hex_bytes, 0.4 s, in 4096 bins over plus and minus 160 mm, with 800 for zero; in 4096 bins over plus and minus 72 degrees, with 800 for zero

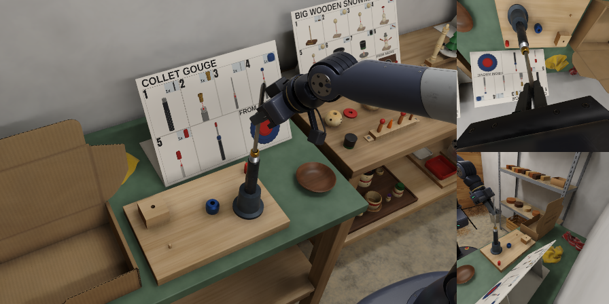R 92 621 704, -47 78 40, -66 -1 -75, 9. Camera 959, 3 72 69, 100 -4 0

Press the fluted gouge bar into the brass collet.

93A7F998D800800800FFF
